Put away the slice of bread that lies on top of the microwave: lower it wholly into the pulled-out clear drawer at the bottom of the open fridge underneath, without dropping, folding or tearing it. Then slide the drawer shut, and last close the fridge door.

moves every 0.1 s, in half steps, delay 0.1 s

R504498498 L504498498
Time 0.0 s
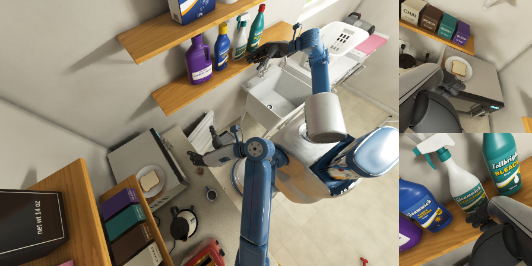C562 R568648450419551470480524595136t521485675i530648677m506649678r482650673l460647646e698680487 L485650316451550572566467568136t521515675i530352677m506351678r482350673l460353646e532664197

Lt510495502i500495498m500499500
Lt552463501i502479490m500487498r500495499l500499499
Lt581420481i505460476m500467494r498483494l496494496
Lt567387452i507453466m500452483r495459479l491486490
Lt510382435i506467474m501451472r494455472l485474478
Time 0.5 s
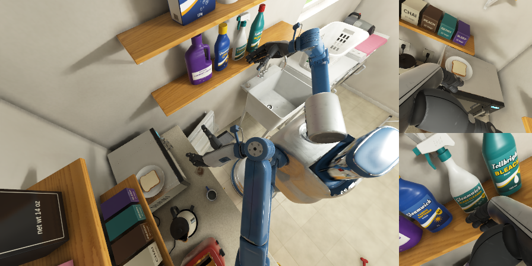C562 R568648450419551470480524595136t521485675i530648677m506649678r482650673l460647646e698680487 L485650316451550571566467568123t579477674i532333668m506334676r482343671l460354646e532664197

Lt473418450m501476483r496474482l487477479
Lt472463478i501494493m500485485r498486486l492487487
Lt487490496i500499498m500494494l497495494
Lt500499499i498525514m500511508r500502501l499500499
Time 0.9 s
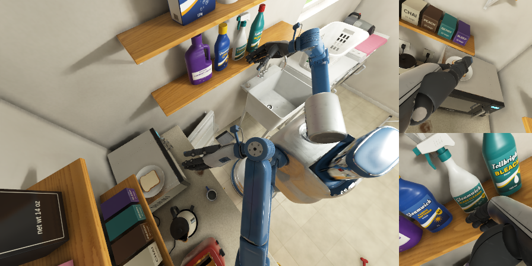C562 R568648450419551470480524595136t521485675i530648677m506649678r482650673l460647646e698680487 L485650316451550571566467568041t585357608i538301644m506288651r476299644l445329626e532664197

Lt505505503i497557514m500551524r502532520l502513508
Lt512509504i496572501m501580514r504567520l506540514
Lt504505504i498551489m501569495r504571506l509561504
Lt504504502m500539489r503550492l507549494
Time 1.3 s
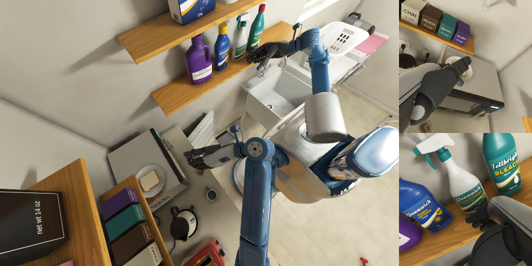C562 R568648450419551470480524595136t521485675i530648677m506649678r482650673l460647646e698680487 L485650316451550572566467568000t589360610i534363660m506340670r478335661l448349638e532664197

Li500507496r502522493l503525492
Lt501502501m500505498r501509496
Lr500505496l501505497
R518500498 L502500514502502496500e508484501
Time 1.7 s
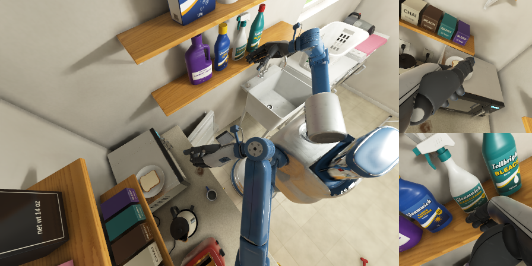C562 R568648450419551470480524595136t521485675i530648677m506649678r482650673l460647646e698680487 L485650316451550571566467568000t592364613i533386649m507379659r481385653l454399633e532664197

R543504495 L500502536509506491500e501474510
R569508491 L501506564514508485500
R585512491 L503510587518512480500
R589514492 L499512600521514476500
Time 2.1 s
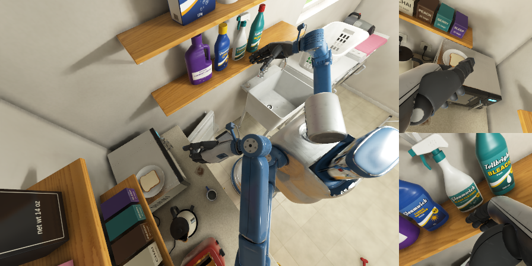C562 R575649449419550470480524595136t521485675i530648677m506649678r482650673l460647646e706682485 L484651323456549576565460564000t591364613i533386649m507380658r481389650l455402630e531660199

R590514490 L497512604523514474500
R590512488 L497512602525516475500
R592512486 L497512600525516477500
R592512486 L497514598525516477500
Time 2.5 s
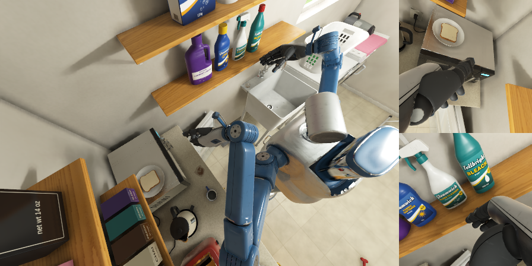C562 R594653448418550471480524595136t521484675i530648677m506649678r482650673l460647646e725687480 L484654346472543586562440551000t591364613i533386649m507380658r481389650l455402630e518654208

R592512488 L497512598523514476500
R592512488 L498510588521514478500
R592512488 L500510574518512482500
R586512487 L500506554516508486500
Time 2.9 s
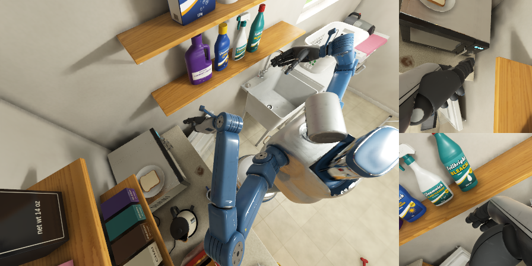C562 R612656446418550471481524595136t521484675i530649677m506649678r482650673l460647646e747692468 L484656367487533593554423535000t591364613i533386649m507380658r481389650l455402630e507652218

R578510488 L500504538511506489500
R561506491 L500500520507504495500
R545504493 L501498506504502498500
R527502495 L500498500
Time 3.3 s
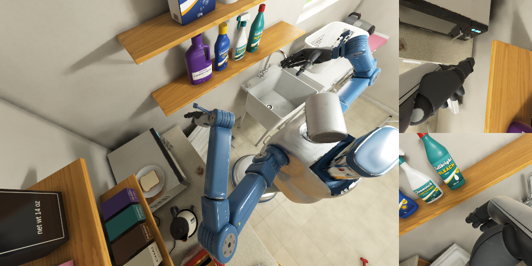C562 R628658444419550471480524595136t521484675i530649677m506649678r482650673l460647646e769694447 L484658377493527596549417526000t591364613i533386649m507380658r481389650l455402630e501652222

hold
hold
R500500500
hold
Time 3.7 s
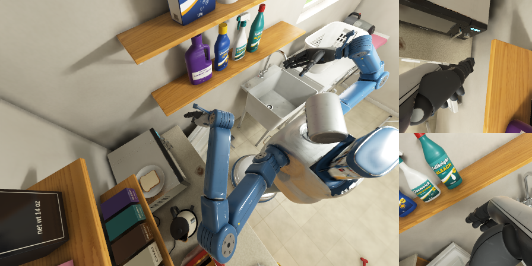C562 R631658443419550470480524595136t521484675i530649677m506649678r482650673l460647646e774693441 L484658377494526596549417525000t591364613i533386649m507380658r481389650l455402630e501652222

hold
L503496494
R505496494 L505496492
L505496492
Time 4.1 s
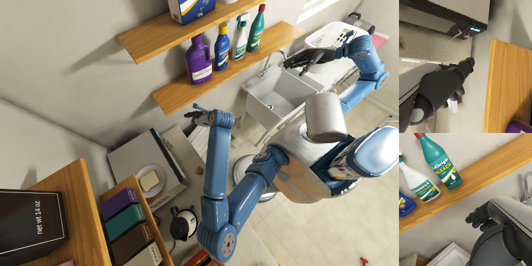C562 R631659443419550470480524595136t521484675i530649677m506649678r482650673l460647646e774693441 L484657377493526596549417525000t591364613i533386649m507380658r481389650l455402630e501652222

hold
hold
hold
R502496496 L500496498
R502490496e495494506 L500488498e502488502
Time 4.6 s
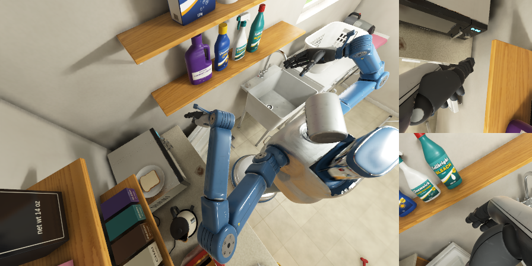C562 R632658443419550470480524595136t521484675i530649677m506649678r482650673l460647646e774693440 L484657376493526596549417525000t591364613i533386649m507380658r481389650l455402630e501653222

R500478496e495482506 L502478498e502478500
R500468498e498468504 L502466496e500466500
R502460498e498460502 L502458496e500458500
R502448496e493456509 L500450498e502452502
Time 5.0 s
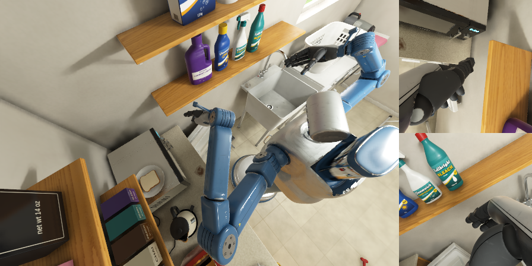C562 R632655443419551470480524595136t521484675i530649677m506649678r482650673l460647646e773690441 L484653376493525596549417525000t591364613i533386649m507380658r481389650l455402630e502649222

R502444498e486458521 L502444498e504448504
R500450498e488458517 L502448498e502452502
R500456498e497458506 L500456498e500456500
R500460496e502458496 L500462496e498460500
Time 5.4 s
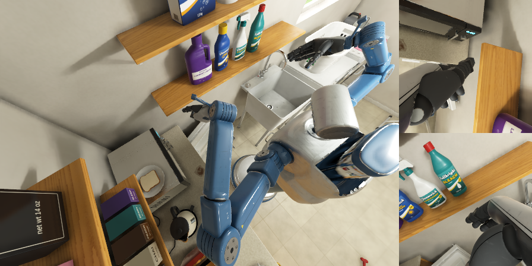C562 R632644443419551470480524595136t521484675i530649677m506649678r482650673l460647646e771681444 L484642376493526596549417526000t591364613i533386649m507380658r481389650l455402630e502639222

R502458496e502458496 L502458496e498460500
R502454496e498458502 L502456496e500456502
R502456498e500458502 L502456498e500456502
R500456498e498458502 L500456498e500456502
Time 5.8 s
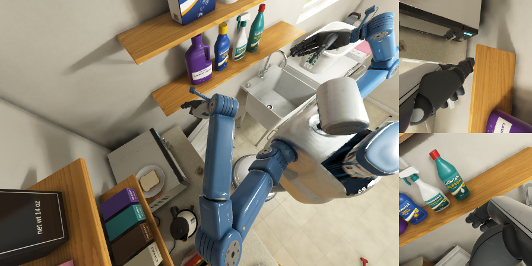C562 R632635443419551470480524595136t521484675i530649677m506649678r482650673l460647646e772672443 L484634376493526596549417525000t591364613i533386649m507380658r481389650l455402630e502630222

R500460498e502458498 L500458498e498458502
R502456498e500458500 L500456496e500458500
R502456496e498458502 L502456496e500456500
R502458496e500458500 L502458496e500458502
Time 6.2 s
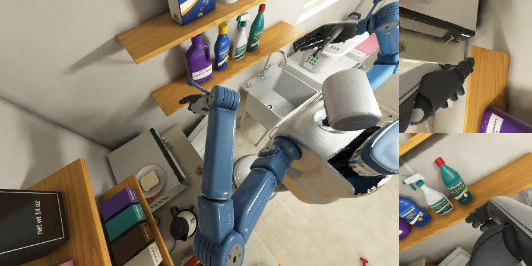C562 R632626443419551470480524595136t521484675i530649677m506649678r482650673l460647646e772663443 L484625376493526596549417525000t591364613i533386649m507380658r481389650l455402630e502621222

R500460496e502458498 L502460498e498458502
R502458498e500458500 L502458498e498458502
R502454498e498458502 L502456498e500456502
R502456498e498458502 L500456496e500456500
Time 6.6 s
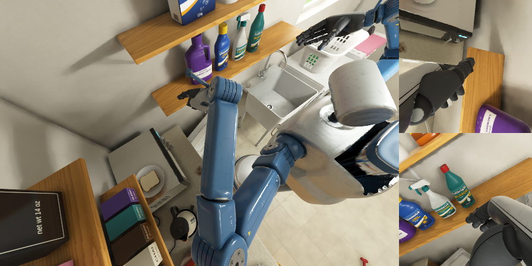C562 R632618443419551470480524595136t521484675i530649677m506649678r482650673l460647646e772655443 L484616376493526596549417525000t591364613i533386649m507380658r481389650l455402630e502613222

R500458496e500458502 L500458496e500456500
R502460496e502458496 L502460496e498458502
R502466496e509458487 L502466498e496462502
R502476498e510466485 L502476498e496472502
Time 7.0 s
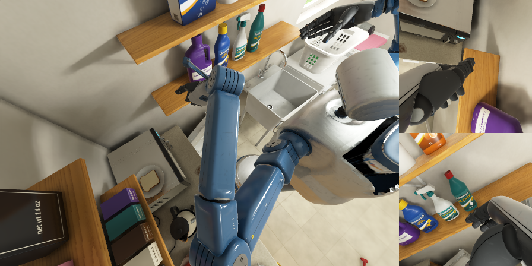C562 R632609443419551470480524595136t521484675i530649677m506649678r482650673l460647646e772646443 L484608376493526596549417526000t591364613i533386649m507380658r481389650l455402630e502604222

R502488498e505482492 L502488496e498486500
hold
L500496498
hold
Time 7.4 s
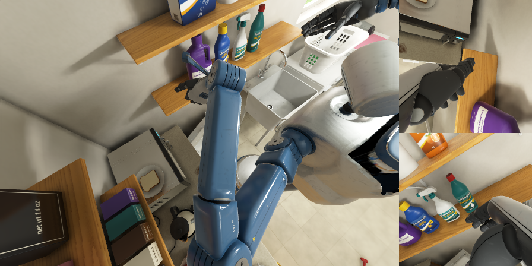C562 R632606443419551470480524595136t521484675i530649677m506649678r482650673l460647646e774641441 L484605376493526596549417525000t591364613i533386649m507380658r481389650l455402630e501601222

hold
hold
hold
L502498498500500498500
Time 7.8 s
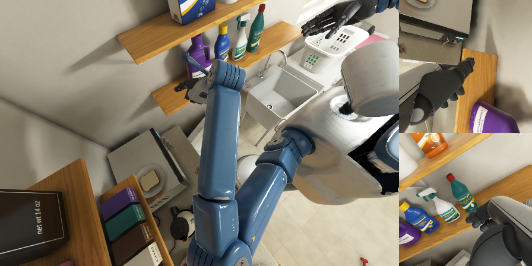C562 R632606443419550470480524595136t521484675i530649677m506649678r482650673l460647646e774641441 L484605376493526596549417525000t591364613i533386649m507380658r481389650l455402630e501600222

L504500502502502496500
L505504509505502494500
L507506513505502492500
L508508515505502490500e483508512
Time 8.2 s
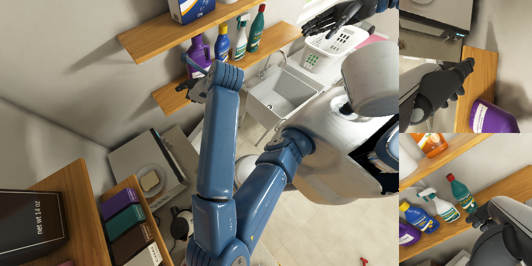C562 R632606443419550470480524595136t521484675i530649677m506649678r482650673l460647646e774641441 L485606378495524597547415523000t591364613i533386649m507380658r481389650l455402630e500601222

L510508517507502489500e478514514
L510510519508502485500e476518514
L512512521510504483500e476520516
L513512526510504481500e472522517
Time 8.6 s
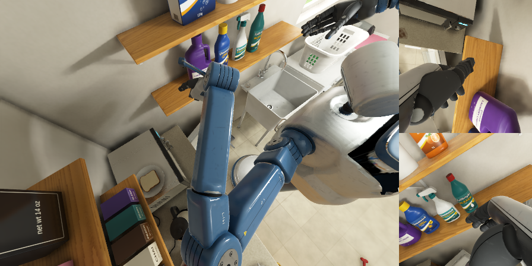C562 R632606443419551470480524595136t521484675i530649677m506649678r482650673l460647646e774642441 L487608383498520598538409519000t591364613i533386649m507380658r481389650l455402630e497603225

L515512526510504479500e470526519
L515514528513502475500e468532521
L515516528513502473500e466538516
L515516530513504471500e466538520
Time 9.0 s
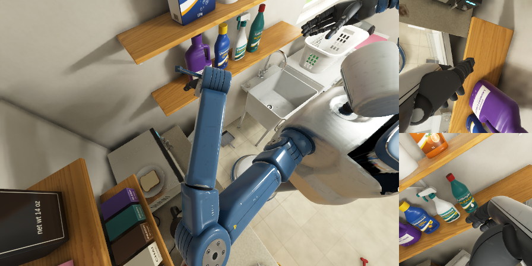C562 R632606443419551470480524595136t521484675i530649677m506649678r482650673l460647646e773642441 L490610389502511599523403510000t591364613i533386649m507380658r481389650l455402630e491608228

L515516528513502469500e466544520
L515516528514502465500e465548522
L513516526516502464500e468556519
L511514525516500462500e468560519
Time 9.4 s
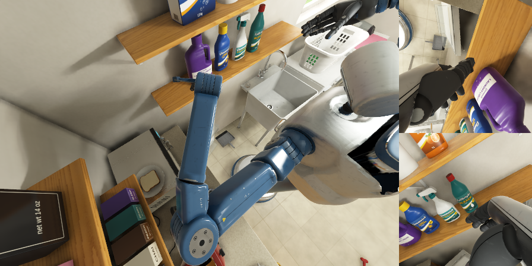C562 R632606443419550470480524595136t521484675i530649677m506649678r482650673l460647646e774642441 L493614396504500600499400500000t591364613i533386649m507380658r481389650l455402630e484617232

L510516523515500459500e470562519
L506516521515498457500e474564515
L502514518515498453500e479566512
L500514516515498451500e481572510
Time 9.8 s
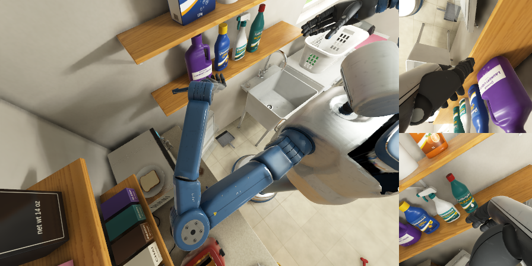C562 R632606443419551470480524595136t521484675i530649677m506649678r482650673l460647646e774641441 L494617402500488599470405489000t591364613i533386649m507380658r481389650l455402630e478629236

L496514514515496451500e485572510
L491516509514494449500
L483516504514494447500
Re498498504 L478518500514494445500e500582500
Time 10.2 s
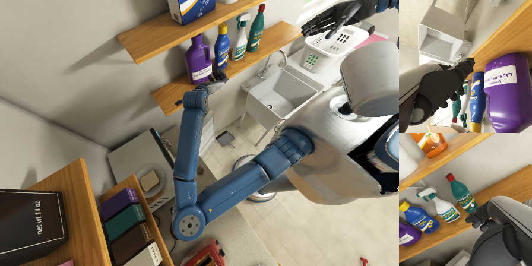C562 R632606443419551470480524595136t521484675i530649677m506649678r482650673l460647646e774642441 L491619405490479597438424478000t591364613i533386649m507380658r481389650l455402630e475644238

L474520497514492445500e507576495
L467522492514490443500e513576489
L461524488514488443500e517580488
L456528483512488443500e522578484
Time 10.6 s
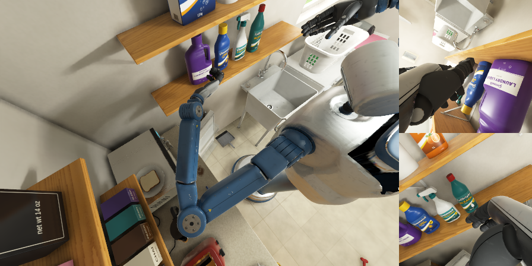C562 R632606443419551470480524595136t521484675i530649677m506649678r482650673l460647646e774641440 L484624405474477594416458467000t591364613i533386649m507380658r481389650l455402630e476661237

L452528479512488443500e528574483
L447532474514486443500e535574478
L445536468514484443500e539570474
R502500496 L442540463514484445500e541564472
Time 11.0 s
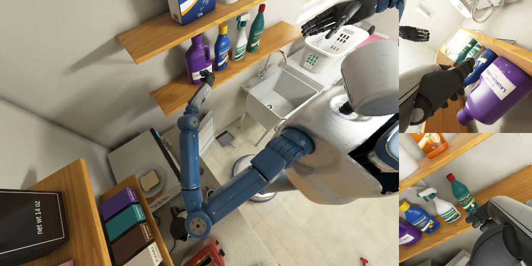C562 R632606443419551470480524595136t521484675i530649677m506649678r482650673l460647646e774641440 L472631400457483589410500456000t591364613i533386649m507380658r481389650l455402630e482677233

L438542457514484445500
L437548453514482447500
L435550447514480449500
L436552441514480449500
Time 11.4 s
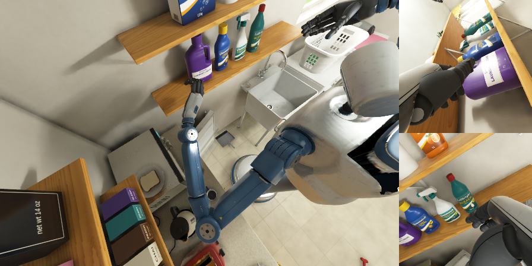C562 R632606443419550470480524595136t521484675i530649677m506649678r482650673l460647646e774642441 L458642391442495581424539448000t591364613i533386649m507380658r481389650l455402630e493690226

L439554435513480451500
L441558431513478453500
L442558427515476455500
L444558423515476457500
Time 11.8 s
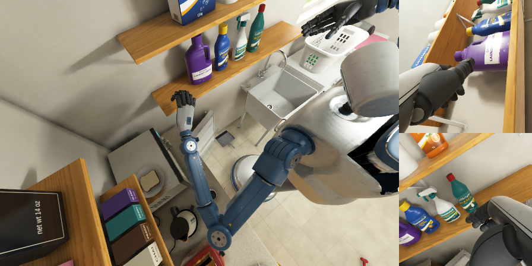C562 R632606443419550470480524595136t521484675i530649677m506649678r482650673l460647646e774642441 L444655376432511573451568445000t591364613i533386649m507380658r481389650l455402630e506699218

L448558420512476461500
L455558417512476463500e565506461
L459556415514476465500e564502463
L463552415514476467500e562500467
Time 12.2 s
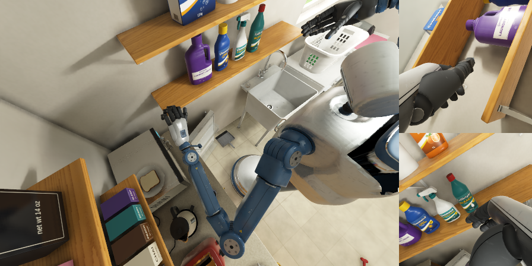C562 R632606443419550470480524595136t521484675i530649677m506649678r482650673l460647646e773642441 L433668359426524563483583448000t591364613i533386649m507380658r481389650l455402630e520704211

L467550416511476471500e558494466
L471548414511476473500e554488468
L475544417511478475500e552488469
L478540421511480477500e549486473
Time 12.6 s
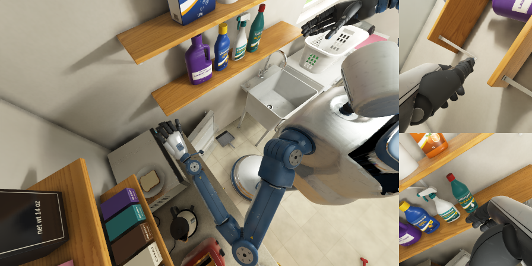C562 R632606443419550470480524595136t521484675i530649677m506649678r482650673l460647646e774642441 L426680340423535554509589456000t591364613i533386649m507380658r481389650l455402630e534705204

L482536424508480481500e547484475
L488532426508480483500e543484479
L489530430508482485500e539484478
L493526439505484487500e534484482
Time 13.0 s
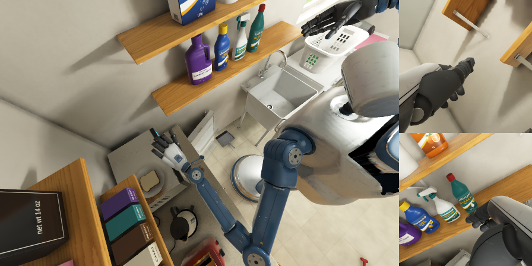C562 R632606443419551470480524595136t521484675i530649677m506649678r482650673l460647646e774641441 L422688323422542546528590465000t591364613i533386649m507380658r481389650l455402630e545703199

L494520445505486489500e530484485
L495516451505486490500e526484487
L499514458503488492500
L500512464503490494500
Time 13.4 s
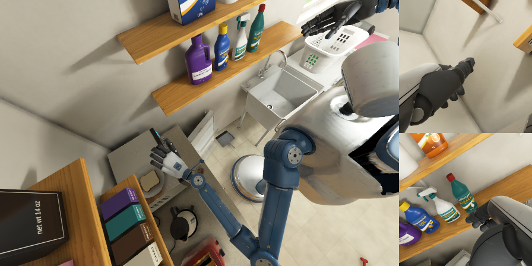C562 R632606443419550470480524595136t521484675i530649677m506649678r482650673l460647646e773641441 L421693312422547541538588473000t591364613i533386649m507380658r481389650l455402630e553701196

L501508470503492494500
L500506478502494496500
L502502486e505490494
Le500492496
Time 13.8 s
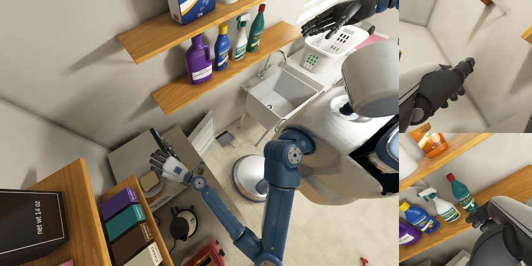C562 R632606443419550470480524595136t521484675i530649677m506649678r482650673l460647646e774641441 L421696306421549538543587476000t591364613i533386649m507380658r481389650l455402630e556700195

hold
hold
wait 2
L502498500
L502498502
